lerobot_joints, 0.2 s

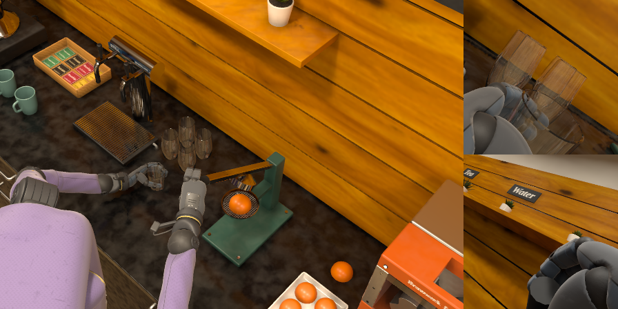R joints 93 -7 -84 75 -121 6 -144, 429 292 486, 12 80 -59, 18 57 80, 20, tips 18 22 105, 26 58 107, 7 58 107. L joints -30 44 11 67 37 27 99, 315 645 49, 92 -30 -25, -31 -95 0, 40, tips 17 -16 105, 26 -71 106, 7 -71 106. Torso joints 516. Camera 439 -654 1715, 6 65 -76, 100 -5 4
{"right_j1.pos": 92.7, "right_j2.pos": -6.7, "right_j3.pos": -83.8, "right_j4.pos": 74.8, "right_j5.pos": -121.4, "right_j6.pos": 6.1, "right_j7.pos": -144.4, "right_grip.pos": 24, "right_thumb_x.pos": 17.5, "right_thumb_y.pos": 22.2, "right_thumb_z.pos": 105.5, "right_index_x.pos": 26.3, "right_index_y.pos": 57.7, "right_index_z.pos": 107.2, "right_middle_x.pos": 7.2, "right_middle_y.pos": 57.7, "right_middle_z.pos": 107.2, "left_j1.pos": -30.1, "left_j2.pos": 43.7, "left_j3.pos": 11.1, "left_j4.pos": 67.5, "left_j5.pos": 36.6, "left_j6.pos": 27.3, "left_j7.pos": 98.8, "left_grip.pos": 49, "left_thumb_x.pos": 16.9, "left_thumb_y.pos": -15.5, "left_thumb_z.pos": 105.0, "left_index_x.pos": 26.3, "left_index_y.pos": -71.4, "left_index_z.pos": 106.2, "left_middle_x.pos": 7.2, "left_middle_y.pos": -71.4, "left_middle_z.pos": 106.2, "t1.pos": 515.7}

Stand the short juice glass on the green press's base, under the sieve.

{"right_j1.pos": 92.7, "right_j2.pos": -6.6, "right_j3.pos": -83.7, "right_j4.pos": 75.0, "right_j5.pos": -121.3, "right_j6.pos": 6.6, "right_j7.pos": -144.3, "right_grip.pos": 6, "right_thumb_x.pos": 18.7, "right_thumb_y.pos": 51.2, "right_thumb_z.pos": 93.5, "right_index_x.pos": 26.3, "right_index_y.pos": 34.4, "right_index_z.pos": 96.3, "right_middle_x.pos": 7.2, "right_middle_y.pos": 43.9, "right_middle_z.pos": 102.5, "left_j1.pos": -30.2, "left_j2.pos": 43.7, "left_j3.pos": 11.2, "left_j4.pos": 67.6, "left_j5.pos": 36.6, "left_j6.pos": 27.2, "left_j7.pos": 98.7, "left_grip.pos": 30, "left_thumb_x.pos": 19.0, "left_thumb_y.pos": -44.1, "left_thumb_z.pos": 97.1, "left_index_x.pos": 26.3, "left_index_y.pos": -49.8, "left_index_z.pos": 100.9, "left_middle_x.pos": 7.2, "left_middle_y.pos": -59.2, "left_middle_z.pos": 103.8, "t1.pos": 515.6}
